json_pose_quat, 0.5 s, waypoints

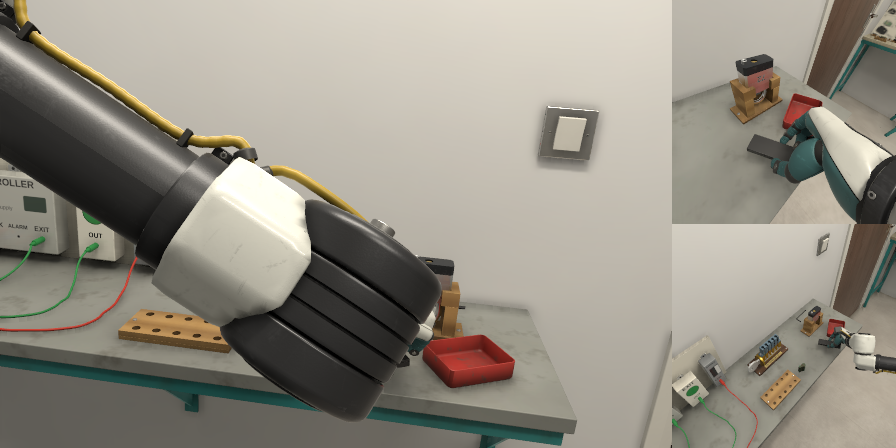R 398 -570 53, 44 15 -88, 32 -95 0, 15, tips 15 25 124, 15 65 125, 6 44 69, -10 41 61, -21 40 55. Base. Camera -321 -466 441, 96 -3 -29, -1 -100 7
{"arm": {"position": [0.398, -0.570, 0.053], "rotation": [0.040, -0.957, -0.159, -0.237], "gripper": 0.015, "thumb": [0.015, 0.025, 0.124], "index": [0.015, 0.065, 0.125], "middle": [0.006, 0.044, 0.069], "ring": [-0.010, 0.041, 0.061], "little": [-0.021, 0.040, 0.055]}, "base": [0.000, 0.000, 0.000]}

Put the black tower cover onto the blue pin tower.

{"arm": {"position": [0.428, -0.484, 0.108], "rotation": [0.058, -0.942, -0.235, -0.234], "gripper": 0.000, "thumb": [0.016, 0.032, 0.123], "index": [0.016, 0.058, 0.124], "middle": [0.006, 0.044, 0.066], "ring": [-0.010, 0.042, 0.059], "little": [-0.021, 0.041, 0.053]}}
